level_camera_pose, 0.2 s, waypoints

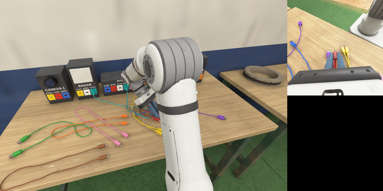R 68 469 459, 57 71 -41, -58 0 -81, 12. Base. Head -12 38. Camera 530, 0 61 79, 100 0 0
R517617365557571459442500419012 B500500500 E500500

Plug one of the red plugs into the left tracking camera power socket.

R542612362557571459442500419000 E504502
